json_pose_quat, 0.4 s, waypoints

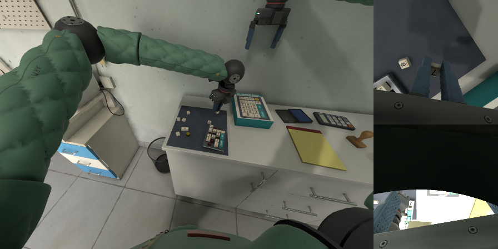R 741 -407 326, 0 0 -100, 0 -100 0, 110. L 645 -224 67, 19 8 -98, 38 -93 0, 15. Camera 143 -14 465, 71 -7 -70, -11 -99 0
{"right": {"position": [0.741, -0.407, 0.326], "rotation": [0.001, -1.000, 0.000, 0.001], "gripper": 0.110}, "left": {"position": [0.645, -0.224, 0.067], "rotation": [0.021, -0.976, -0.190, -0.101], "gripper": 0.015}}

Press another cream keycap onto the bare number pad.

{"right": {"position": [0.741, -0.406, 0.326], "rotation": [0.000, -1.000, 0.000, 0.000]}, "left": {"position": [0.600, -0.197, 0.066], "rotation": [0.059, -0.826, -0.555, -0.086], "gripper": 0.010}}
